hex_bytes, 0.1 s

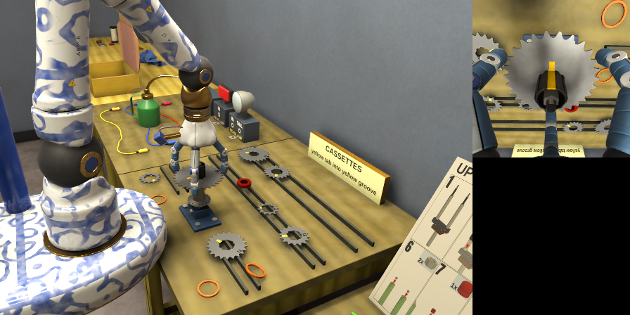R -84 479 824, -1 100 0, 3 0 100, 119, tips 0 -67 147, 59 34 147, -58 33 147. Base. Camera 603, 1 46 89, 100 -2 0

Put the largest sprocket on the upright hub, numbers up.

8008008008008008002618007F17FF80580F7FC7FD80E7FD800800800
